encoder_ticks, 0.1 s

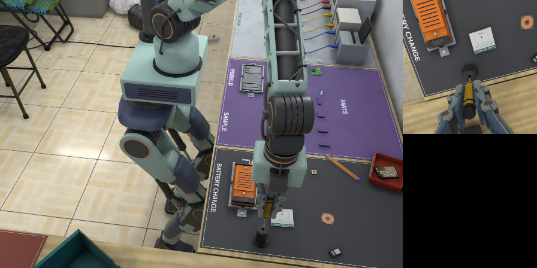R joints 29 42 -42 90 31 60 10, 318 -455 139, -1 0 -100, 100 1 -1, 13. Torso joints 349. Base. Camera 246 -943 856, -11 69 -72, 99 15 0
2377,2530,1568,3077,2403,2729,2158,13,349,0,0,2048

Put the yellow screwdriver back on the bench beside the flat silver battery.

2381,2537,1573,3083,2408,2717,2154,0,349,0,0,2048
